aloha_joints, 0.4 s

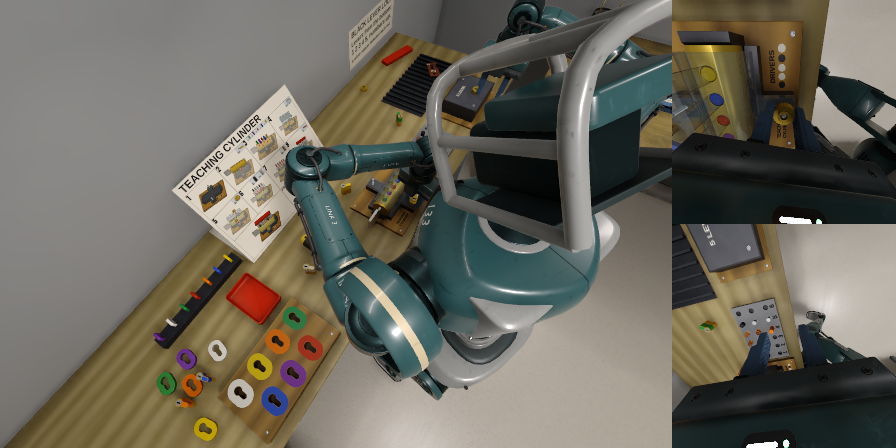R joints 128 88 -113 112 -83 103 95, 351 -435 220, 1 1 -100, -94 -33 -1, 40. L joints 91 -10 -106 98 -91 74 -155, 280 -126 53, 0 0 -100, -99 -11 0, 26. Torso joints 387. Base. Camera -1 299 823, 41 -23 -88, -59 -81 -7
[1.596, -0.180, -1.845, 1.711, -1.586, 1.289, -2.712, 0.24, 2.238, 1.542, -1.966, 1.959, -1.448, 1.804, 1.664, 0.36, 0.387, 0.000, 0.000, 0.000]

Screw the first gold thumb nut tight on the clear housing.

[1.596, -0.180, -1.845, 1.711, -1.586, 1.290, -2.711, 0.38, 2.238, 1.542, -1.966, 1.959, -1.448, 1.804, 1.664, 0.36, 0.387, 0.000, 0.000, 0.000]
